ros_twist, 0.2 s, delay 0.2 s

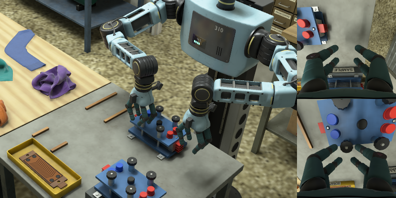R 451 -20 110, 0 0 -100, 8 100 0, 39, tips 18 -28 131, 19 27 131, -19 18 129, -19 -19 129. L 447 212 143, 0 0 -100, 4 100 0, 38, tips 19 27 131, 19 -27 131, -19 -27 131, -19 27 131. Base. Camera 1441 819 1125, -63 -52 -58, -68 73 9

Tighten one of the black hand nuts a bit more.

right_twist: {linear: {x: 0.001, y: -0.010, z: 0.077}, angular: {x: 0.00, y: 0.00, z: 0.24}}
right_gripper: {position: 0.038}
right_thumb: {thumb_x: 0.000, thumb_y: 0.000, thumb_z: 0.000}
right_index: {index_x: 0.000, index_y: 0.000, index_z: 0.000}
right_middle: {middle_x: 0.000, middle_y: 0.000, middle_z: 0.000}
right_ring: {ring_x: 0.000, ring_y: -0.005, ring_z: 0.000}
left_twist: {linear: {x: 0.001, y: -0.080, z: 0.003}, angular: {x: 0.02, y: 0.00, z: 0.02}}
left_gripper: {position: 0.038}
left_thumb: {thumb_x: 0.000, thumb_y: 0.000, thumb_z: 0.000}
left_index: {index_x: 0.000, index_y: 0.000, index_z: 0.000}
left_middle: {middle_x: 0.000, middle_y: 0.000, middle_z: 0.000}
left_ring: {ring_x: 0.000, ring_y: 0.000, ring_z: 0.000}
cmd_vel: {linear: {x: 0.000, y: 0.000}, angular: {z: 0.00}}
